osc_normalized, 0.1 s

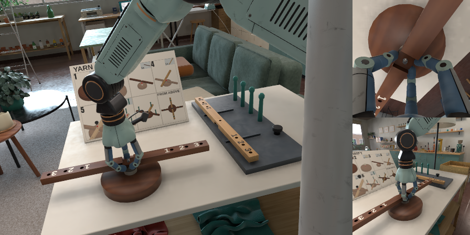R 408 408 73, 4 -5 -100, -100 1 -5, 26, tips 0 -35 147, 11 8 144, -13 8 145. Base. Camera -224 371 531, 87 -16 -47, -23 -97 -9

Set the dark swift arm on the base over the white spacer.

[0.000, 0.000, -0.014, 0.000, 0.000, 0.000, 0.84, 0.000, 0.007, -0.005, 0.000, 0.000, 0.000, 0.000, 0.000, 0.000, 0.000, 0.000, 0.000]
